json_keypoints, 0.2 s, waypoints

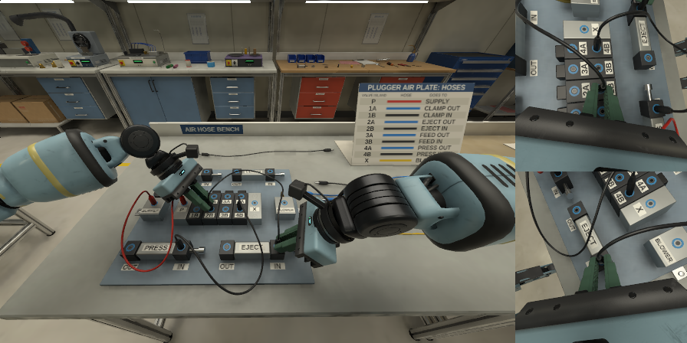R 396 -57 61, 15 55 -82, 96 -27 0, 12. L 507 131 62, -17 -56 -81, -96 28 0, 12. Base. Head -1 41. Camera 213 -1 428, 76 -1 -65, -1 -100 0
{"right": {"points": [377.3, -123.2, 159.4, 380.6, -52.5, 61.2, 411.1, -61.2, 61.1]}, "left": {"points": [527.2, 198.5, 159.5, 492.1, 135.8, 62.0, 522.6, 126.8, 62.0]}, "base": [0.0, 0.0, 0.000], "head": [-0.014, 0.711]}

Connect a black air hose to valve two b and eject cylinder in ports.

{"right": {"points": [377.3, -123.3, 161.4, 386.2, -54.3, 63.1, 405.4, -59.8, 63.0]}, "left": {"points": [527.4, 198.4, 160.8, 498.6, 134.3, 63.0, 518.0, 128.6, 63.1]}, "base": [-0.1, 0.0, 0.000]}
